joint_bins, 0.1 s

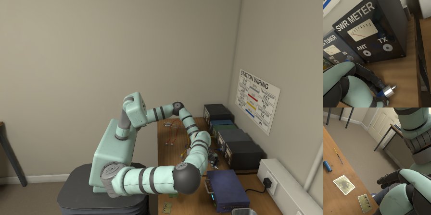R joints 127 56 -93 107 -97 138 5, 422 -158 169, 6 -16 -98, -94 -34 0, 81, tips 13 -10 103, 18 89 104, 3 90 105. L joints 120 40 -111 93 -139 84 -70, 640 93 13, 13 -12 -98, -74 -68 -1, 10, tips 12 -27 105, 20 -49 106, 5 -50 105. Torso joints 104. Base. Camera 321 -756 822, 0 91 -42, 100 -2 -4

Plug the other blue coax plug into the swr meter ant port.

128 128 128 128 128 128 128 255 128 128 128 128 128 128 128 128 128 130 129 128 128 129 130 127 0 128 128 128 128 128 128 128 128 128 128 128 128 128
